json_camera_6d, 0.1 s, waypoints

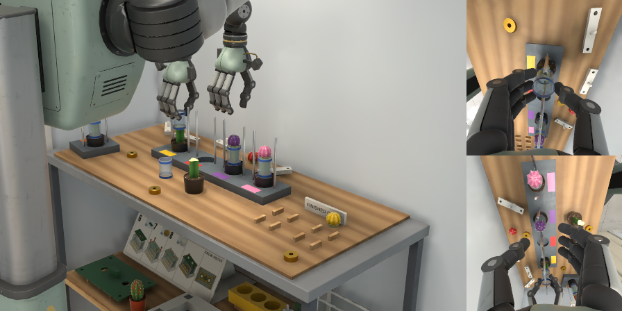R 1 -129 1773, -2 94 33, -73 21 -65, 47, tips 0 -33 145, 23 31 147, 0 32 147, -23 31 147. L -148 -121 1961, -4 95 31, 73 -18 66, 30, tips 0 24 145, 23 -21 146, 0 -24 147, -23 -20 146. Base. Camera 1578, 1 -93 -36
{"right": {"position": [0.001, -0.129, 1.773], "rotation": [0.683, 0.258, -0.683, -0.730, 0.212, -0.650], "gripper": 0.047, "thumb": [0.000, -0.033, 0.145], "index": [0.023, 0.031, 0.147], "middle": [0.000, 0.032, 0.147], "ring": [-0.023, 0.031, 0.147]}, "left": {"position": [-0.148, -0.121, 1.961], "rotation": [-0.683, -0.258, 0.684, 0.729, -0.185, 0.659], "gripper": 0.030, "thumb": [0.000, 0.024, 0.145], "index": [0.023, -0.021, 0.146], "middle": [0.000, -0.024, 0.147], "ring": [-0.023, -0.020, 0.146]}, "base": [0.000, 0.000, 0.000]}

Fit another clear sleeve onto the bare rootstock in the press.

{"right": {"position": [0.000, -0.128, 1.774], "rotation": [0.683, 0.258, -0.683, -0.730, 0.212, -0.650], "gripper": 0.047, "thumb": [0.000, -0.034, 0.145], "index": [0.023, 0.031, 0.147], "middle": [0.000, 0.031, 0.146], "ring": [-0.023, 0.031, 0.147]}, "left": {"position": [-0.148, -0.090, 1.974], "rotation": [-0.682, -0.257, 0.684, 0.730, -0.187, 0.658], "gripper": 0.016, "thumb": [0.000, 0.020, 0.144], "index": [0.023, -0.022, 0.146], "middle": [0.000, -0.018, 0.146], "ring": [-0.023, -0.021, 0.146]}, "base": [0.000, 0.000, 0.000]}
